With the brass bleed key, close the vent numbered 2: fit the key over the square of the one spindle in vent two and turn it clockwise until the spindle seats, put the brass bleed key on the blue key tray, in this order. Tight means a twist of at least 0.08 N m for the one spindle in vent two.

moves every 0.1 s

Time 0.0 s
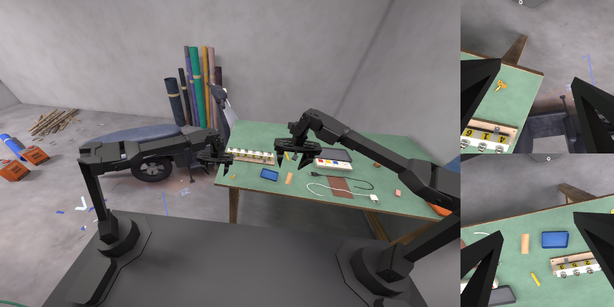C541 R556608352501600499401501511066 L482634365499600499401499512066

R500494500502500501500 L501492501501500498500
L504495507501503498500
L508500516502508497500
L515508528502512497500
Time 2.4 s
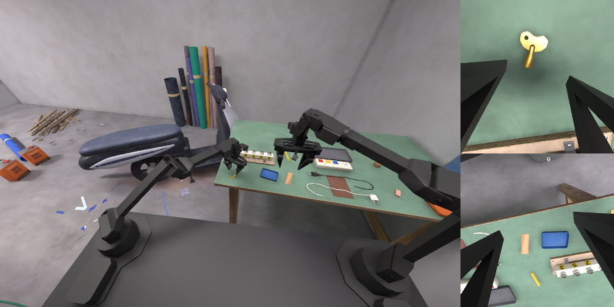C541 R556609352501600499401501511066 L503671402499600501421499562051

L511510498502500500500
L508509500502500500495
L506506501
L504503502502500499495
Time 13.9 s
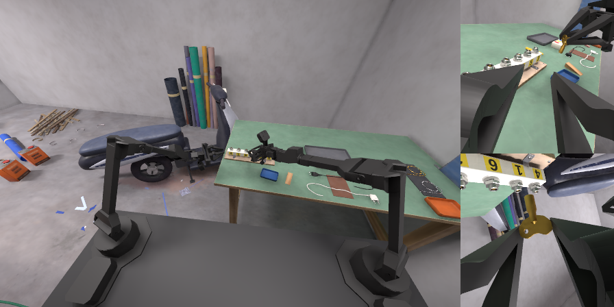C541 R524640413444546569423502436026 L489642414596508528528500404026

L492486515502494496500
R498490505 L493490516502495496500
L495492513501496497500
hold
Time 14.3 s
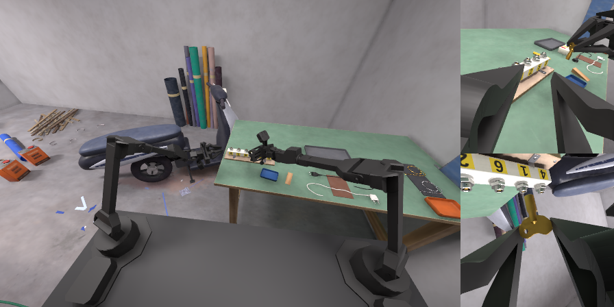C541 R524641414446546570422502438026 L487642418594506533533500406026

L500491505502499498500
hold
hold
R502493508498499504500
R506498514493497506500
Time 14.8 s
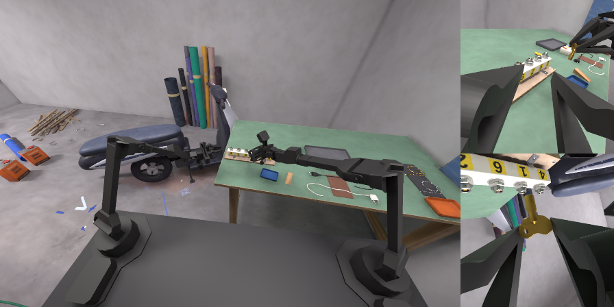C541 R524641415444547569422500437026 L487642418594506533533499406026

R510499520490498507500
R514497525490501504500
R513494527493503499500
R509493526493505497500
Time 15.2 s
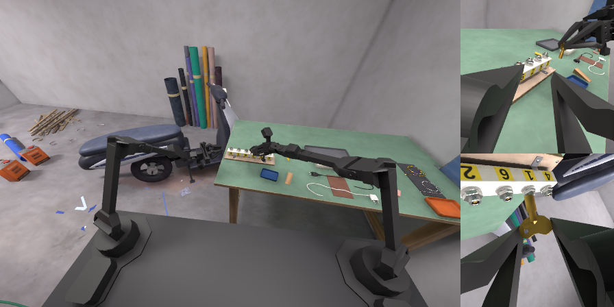C541 R528644421443553563420483442026 L487642418594506533533499406026

R506494525494507494500
R507496526495510492500
R508498528497515490500
R509498528500518489500
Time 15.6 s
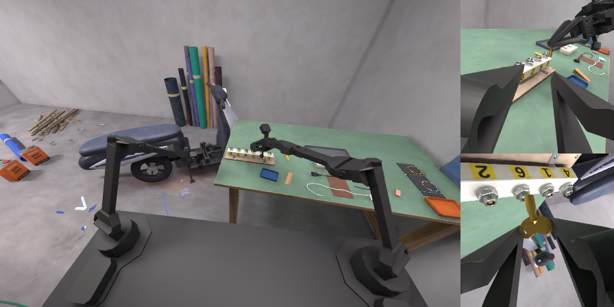C541 R530646428453562563413482454026 L487642418594506533533499406026

R507496524503518490500
R504494519505515491500
R503492515505514492500
R503492514506514494500
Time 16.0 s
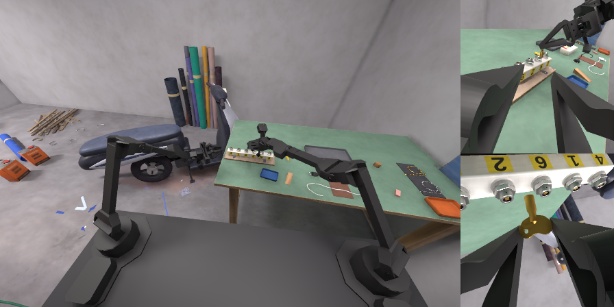C541 R533649434476566571404491475026 L487642418594506533533499406026

R503491512507514495500
R502491511508513496500
R502490510509513496500
R501490509509513497500
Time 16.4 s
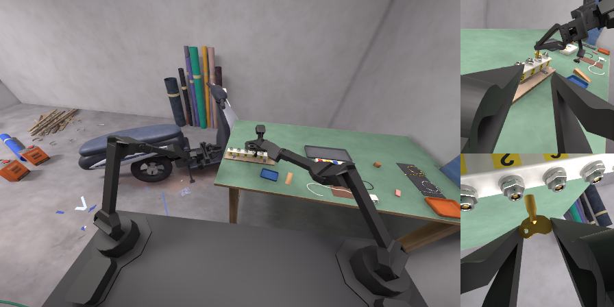C541 R535651437491563577400497491026 L487642418594506533533499406026

R501490508508512497500
R500490507507510497500
R500489506506507498500
R499488504
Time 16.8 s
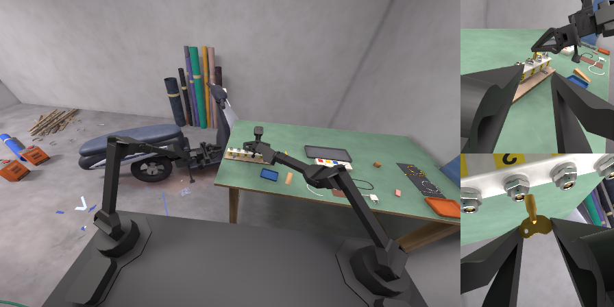C541 R535652438501560580400500501026 L487642418594506533533499406026

hold
hold
R501486506503501500500
R504485509503501498500
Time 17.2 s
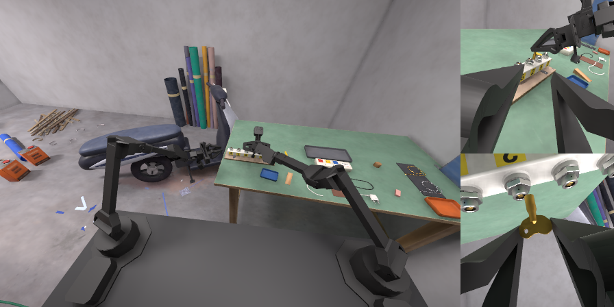C541 R536652439503559581400501503026 L487642418594506533533499406026

R506485511503501497500
R507485511504501497500
R506485510
R504485509503501499500
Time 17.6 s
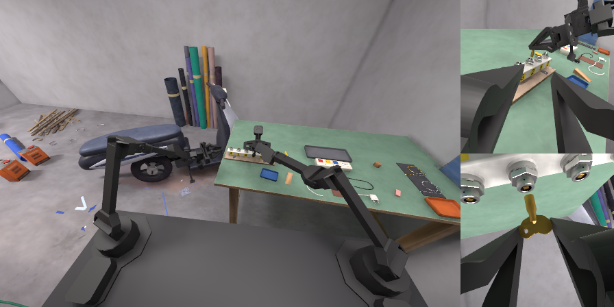C541 R538652441506558581400505504026 L487642418594506533533499406026

R502485507503501499500
hold
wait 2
R498488502502500502500
R497490502
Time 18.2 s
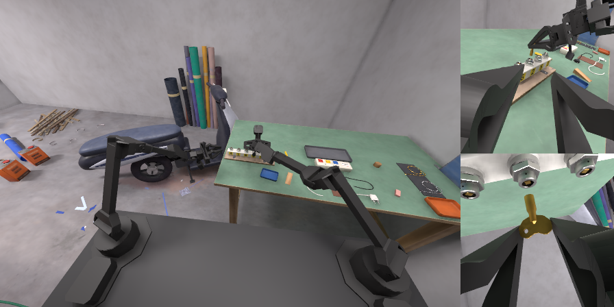C541 R538651442508558581400507505026 L487642418594506533533499406026

R497492501501500503500
R497492501
hold
R497490502
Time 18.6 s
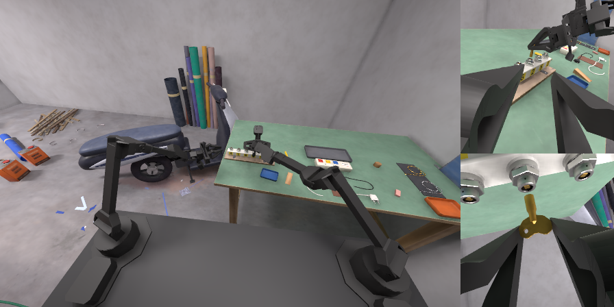C541 R538652442507558581400505505026 L487642418594506533533499406026

hold
hold
R498490503
R498491503502499501500
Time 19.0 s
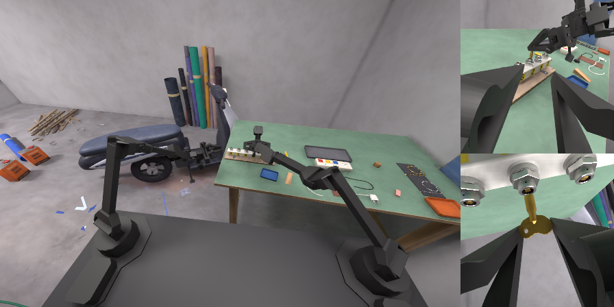C541 R538653442507559581400506505026 L487642418594506533533499406026

R498492503
R499492503
R499493503
R500496502501500500500
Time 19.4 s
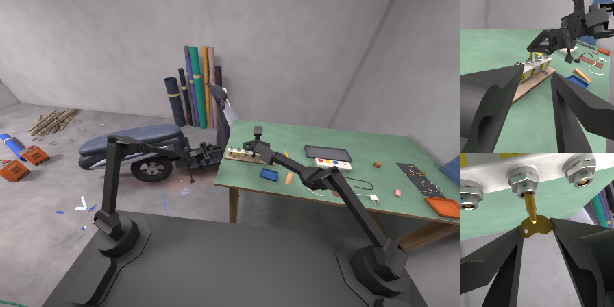C541 R537653442506558581400505504026 L487642418594506533533499406026

R501501501
R501503500499501500500
R501504500
hold
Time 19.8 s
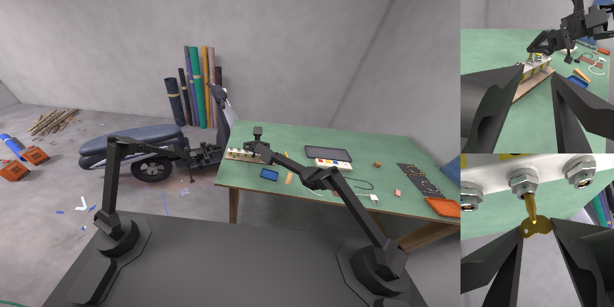C541 R537654442507558581400506504026 L487642418594506533533499406026

hold
R502504500
R503504500499501499500
hold
R504504500
hold
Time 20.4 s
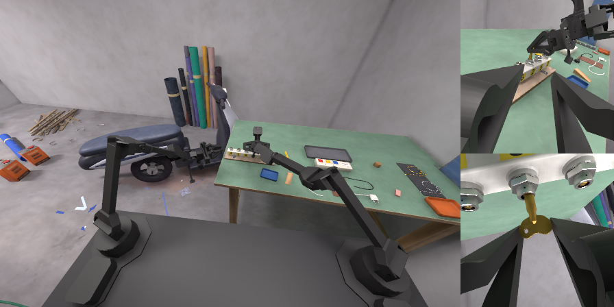C541 R537654442507559581400506505026 L487642418594506533533499406026

R505504501499501499500
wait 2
R503495501501501499500
R502487502502500500500
R502486502503500500500
R501485503
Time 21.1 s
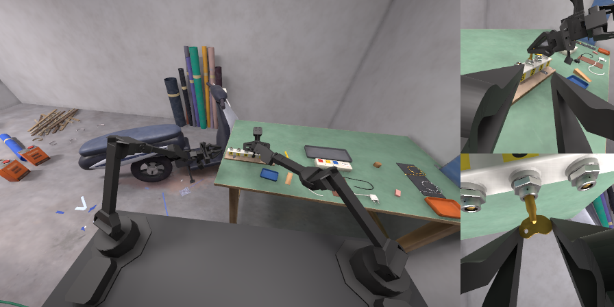C541 R538654441508558581400507505026 L487642418594506533533499406026

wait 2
R500487502502500500500
R500492502
R500495501501500500500
R500499501
R501502501500500500500
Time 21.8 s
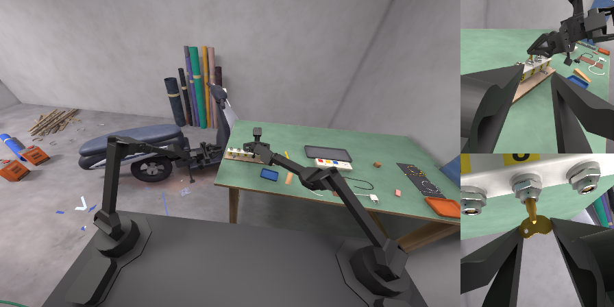C541 R538655441508558581400508505026 L487642418594506533533499406026

R501502500499500500500
R501502500
hold
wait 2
R500491501501500501490
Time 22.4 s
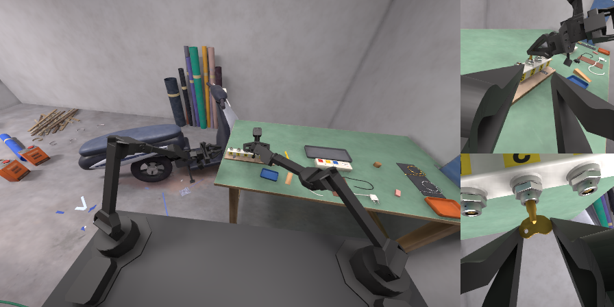C541 R538655441508558581400508504026 L487642419594506533533499406026

R499483502503500501522
R499481502
R499480503
R499480502503500502500
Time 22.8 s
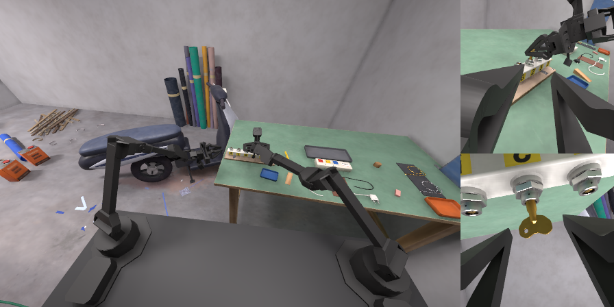C541 R538655441509558581400508505048 L487642418594506533533499406026

R499481502502499502500
R498482502498494500500
R499484502493488497500
R499482502489480493500
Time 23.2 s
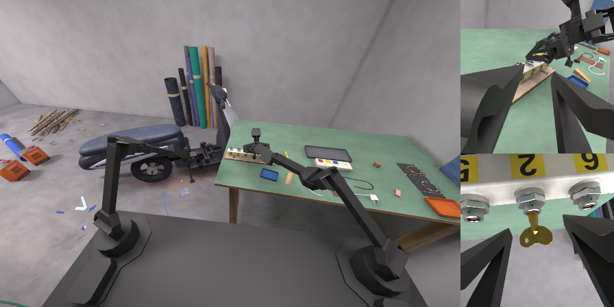C541 R537658440505564577401514494048 L487642418594506533533499406026

R499477504488474491500
R499474504490468490500
R498475503492465490500
R497476502495464490500
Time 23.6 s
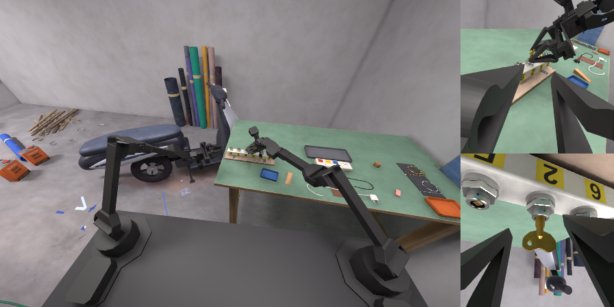C541 R538659440492575566412526460048 L487642418594506533533499406026

R496473502499463490500
R495474501501464491500
R495475501503467493493
R496476501504474496500
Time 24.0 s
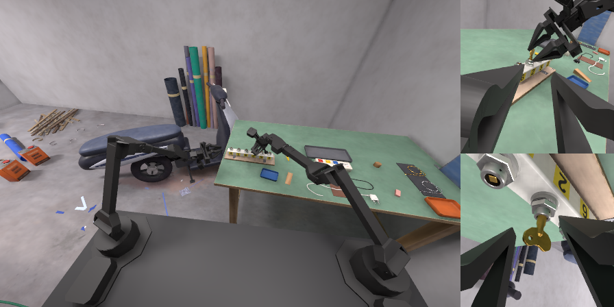C541 R537659440476580555445535424041 L487642418594506533533499406026

R497479502504481498500
R498479503504489500500
R498479503
hold
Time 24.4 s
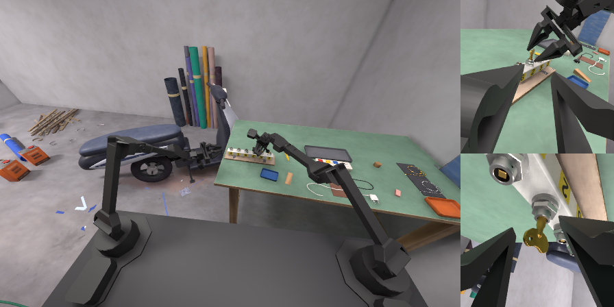C541 R537659439472581552456537418041 L487642418594506533533499406026

hold
R496476504504500503500
R494474505505500504500
R493473506505500505500
R493472505505500505500
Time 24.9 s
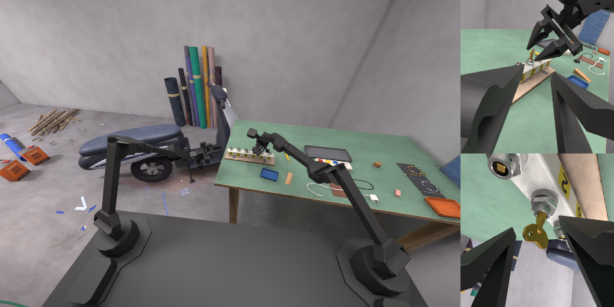C541 R536658440470580552456537418041 L487642418594506533533499406026

hold
R495476504
hold
hold
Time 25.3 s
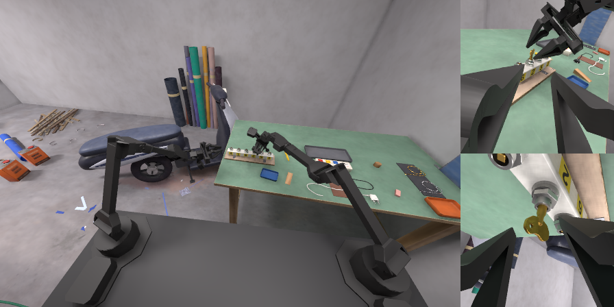C541 R536657440470579553455537419041 L487642419594506533533499406026

R496480503503500503497
hold
R497481502503500503497
hold
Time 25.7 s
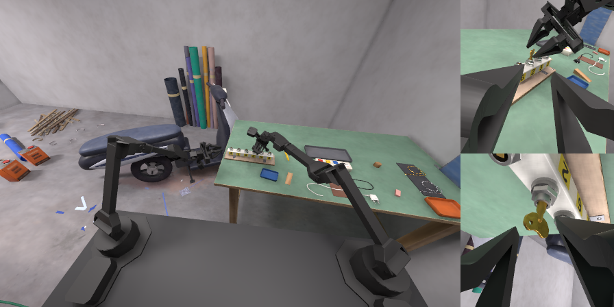C541 R536656440469579553455537419035 L487642419594506533533499406026

R498482503503500502497
hold
R498482502503500502497
hold
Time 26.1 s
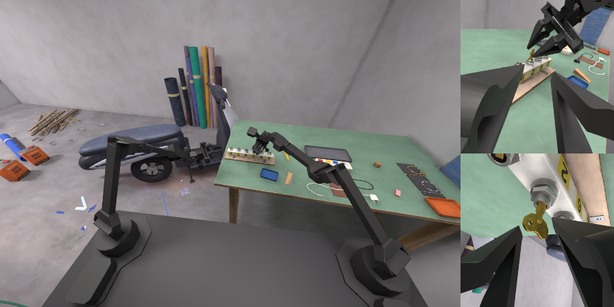C541 R535656440469579553455537419029 L487642419594506533533499406026

R498481503503500502497
hold
R498481502503500502497
R498481503
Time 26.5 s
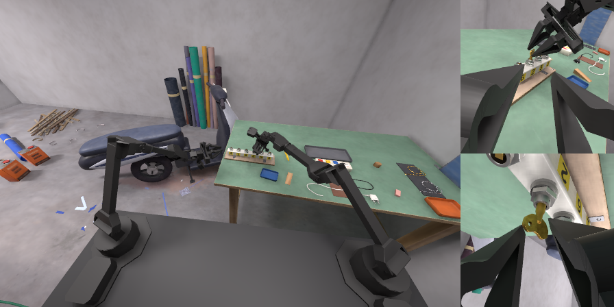C541 R536656440469579553455536419023 L487642419594506533533499406026

R498481503503500502497
hold
R498481503503500502497
hold
